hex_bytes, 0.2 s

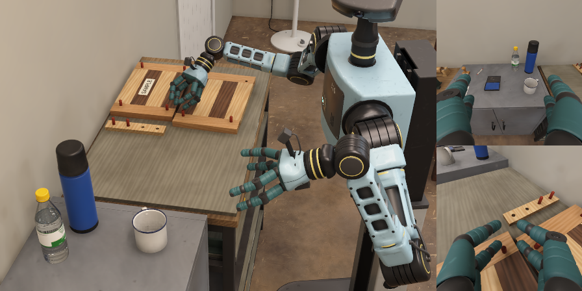R -141 1128 1740, -54 54 -64, -76 0 65, 22, tips 19 -19 131, 19 19 131, -19 20 131, -19 -20 132. L 46 815 968, -91 38 17, 19 4 98, 112, tips 19 66 131, 19 -66 131, -19 -66 131, -19 66 131. Base. Camera 1222, -1 60 80, 100 1 0

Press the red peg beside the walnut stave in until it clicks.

7C683581180288C7FACCD800800800800800800800800800800800800800800800800800800000800800800800800800800800800800800800800800800
